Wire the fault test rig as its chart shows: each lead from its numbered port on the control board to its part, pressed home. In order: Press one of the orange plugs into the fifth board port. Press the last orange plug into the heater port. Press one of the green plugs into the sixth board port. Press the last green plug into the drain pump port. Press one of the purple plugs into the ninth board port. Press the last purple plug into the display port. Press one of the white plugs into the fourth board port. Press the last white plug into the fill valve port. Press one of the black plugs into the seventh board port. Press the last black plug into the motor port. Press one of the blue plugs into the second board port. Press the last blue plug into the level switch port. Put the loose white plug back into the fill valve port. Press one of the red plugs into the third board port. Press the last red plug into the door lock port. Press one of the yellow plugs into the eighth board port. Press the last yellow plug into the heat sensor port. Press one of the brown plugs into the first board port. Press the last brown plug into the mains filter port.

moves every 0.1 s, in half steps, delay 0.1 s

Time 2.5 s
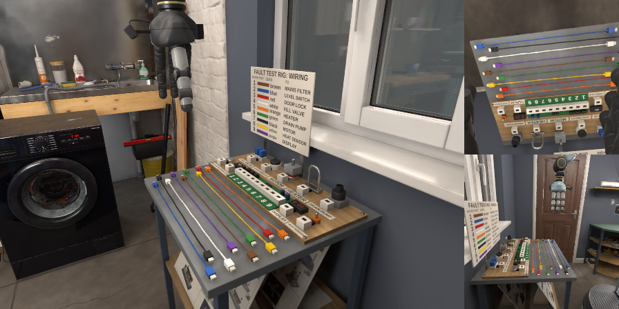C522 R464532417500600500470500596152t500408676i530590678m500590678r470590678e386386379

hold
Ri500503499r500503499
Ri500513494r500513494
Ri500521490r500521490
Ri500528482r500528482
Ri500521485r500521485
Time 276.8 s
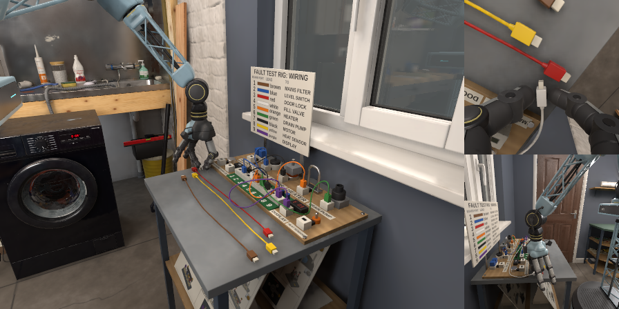C522 R465611502500600499417500556019t500477676i530612667m500520678r470610669e392453490

Rm500503500r500501499
Rt500499500i500513490r500514489
Rt500502500i500511491m500497499r500513490
Rt500504499i500503497m500494498r500505496
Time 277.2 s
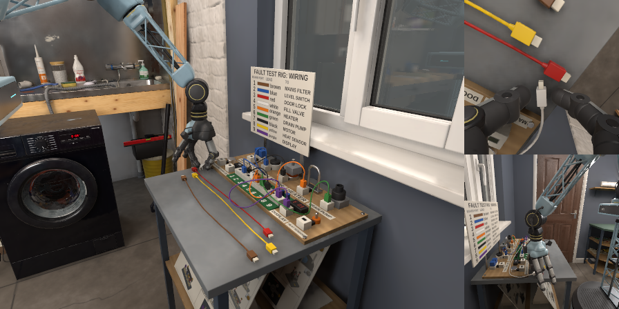C522 R465611502500600499417500556023t500475675i530621661m500522678r470620661e392453490

Ri500497502
R500498503500498500500i500497502m500496499r500494505
R502496507500492500500i500500499m500498500r500498502
R504494511500488500500t500501500i500502499m500498500
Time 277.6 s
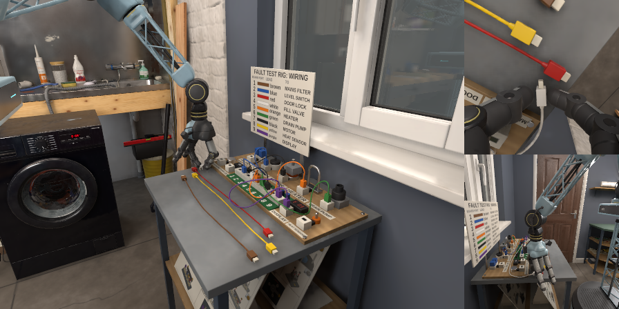C522 R466611502500600499416500554014t500478675i530612668m500516676r470614666e392453490

R506494509500488500500t500498501i500513489m500503502r500510491
R504498508500490500500t500499501i500511492m500505502r500507494
R504508505i500507494r500508493
R502512501i500505496r500504496
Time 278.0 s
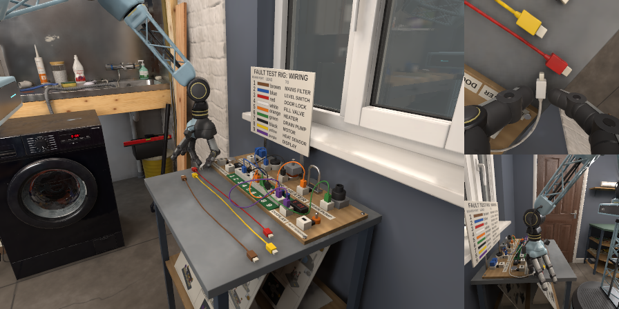C522 R466610504500600499412500548018t500478675i530621660m500519678r470621660e392453490

Rr500503497
Rm500499500
Rt500504500m500496500
hold
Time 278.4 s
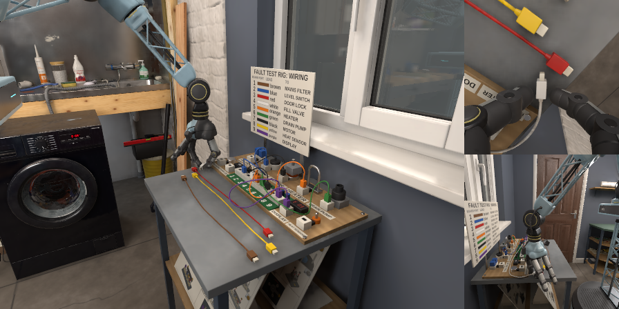C522 R467611504500600499412500548017t500478675i530623659m500519678r470624657e393454490

Rm500496500
R498504499502500501500t500504500m500496500
Rm500496500
Rt500504500m500496500
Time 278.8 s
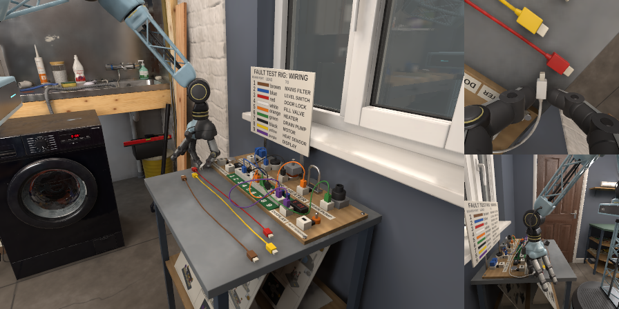C522 R467611504500600500413500548010t500481675i530623659m500515678r470624657e393454490

Rt500501500m500498499
Rt500502499i500499501m500495498r500496503
Ri500496504r500494505
Rt500503499i500494505m500494498r500493506
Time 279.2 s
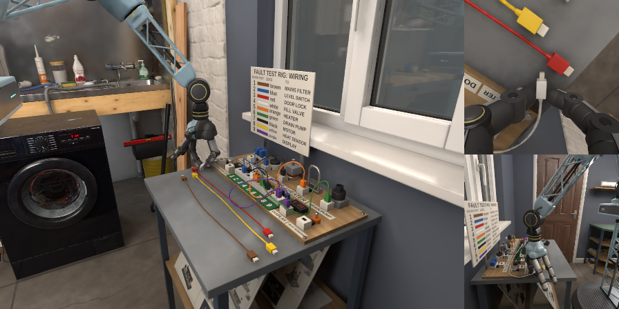C522 R467611504500600500413500548009t500482675i530622660m500514678r470622659e393454490

Ri500494505r500494505
Ri500495504r500493505
Ri500496503r500492505
Rr500493505
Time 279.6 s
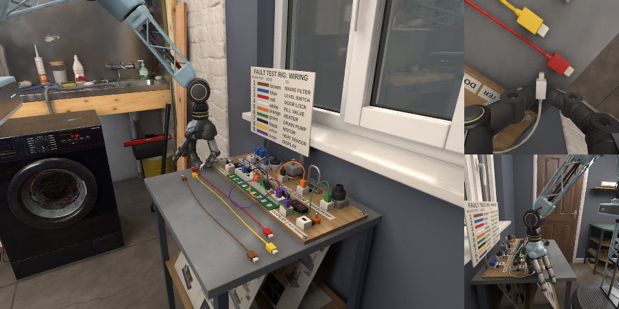C522 R467611504500600500413500548008t500482675i530615665m500513678r470613665e393454490

R499500502
R500478500i500498502r500496503
R501452498500498500500i500497502r500495503
R511434496500492500500t500504499i500498501
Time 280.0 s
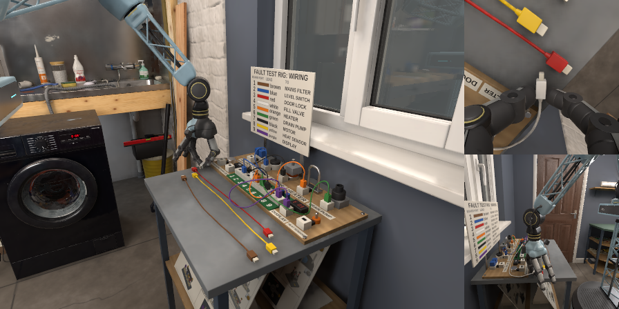C522 R467606504500600500412500548008t500482675i530613667m500513678r470608669e392450489

R520438493500486500500i500501499
R530456493499482502500
R533476492499478502500
R539490491500474500500
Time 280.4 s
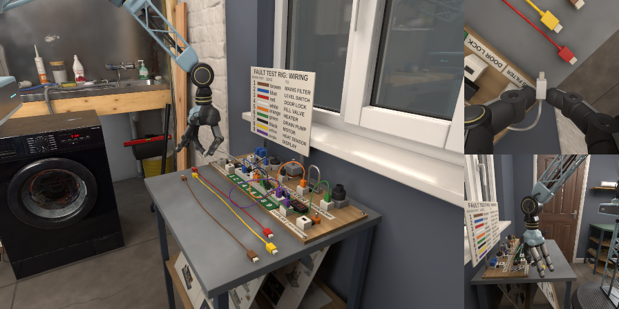C522 R472597503500600500407500536008t500482675i530609669m500514678r470606670e393445486

R546496492500474500500
R548506489500482500500e542512487
R546514489500492500500e540518490
R528512493e526514495
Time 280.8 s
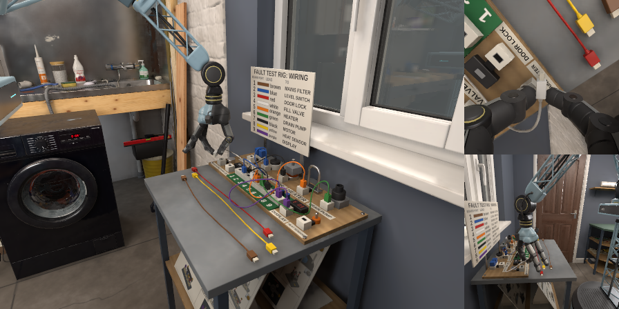C522 R482598500500600500403500523008t500482675i530610669m500514678r470606670e402447483

R510504500
hold
hold
R501516498
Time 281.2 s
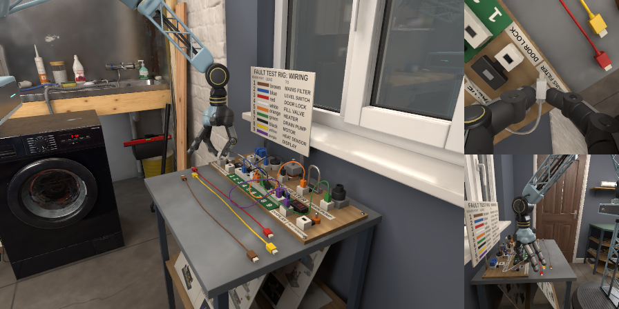C522 R483598500500600500403500523008t500482675i530610669m500514678r470605670e403448483

R501530498501498498500
R503534500
R503526500
R501514498
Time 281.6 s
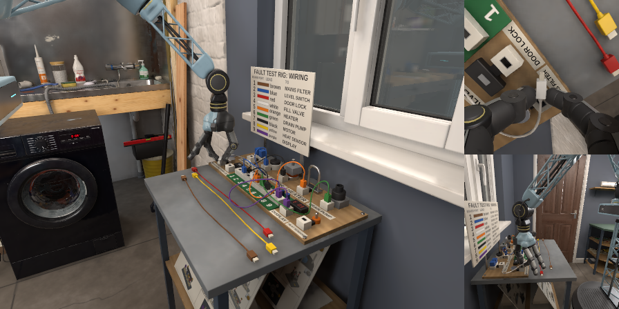C522 R484604500500600500403500523008t500482675i530610669m500514678r470605670e405452484

R498504499
R499488502
R499476504504496501500
R497474508510490500500
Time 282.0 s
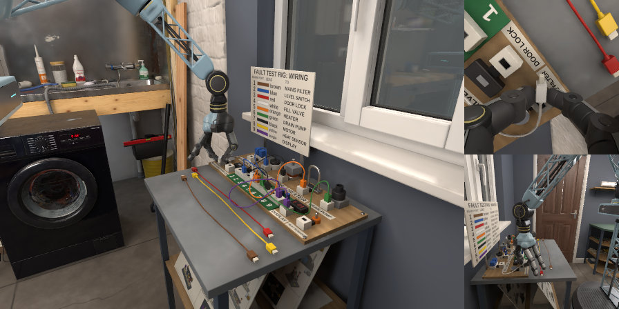C522 R483602501500600501402500521008t500482675i530610669m500514678r470605670e405450483

R496482509516484502500
R495494514520478503500
R494498518523476502500
R491500518523474502500
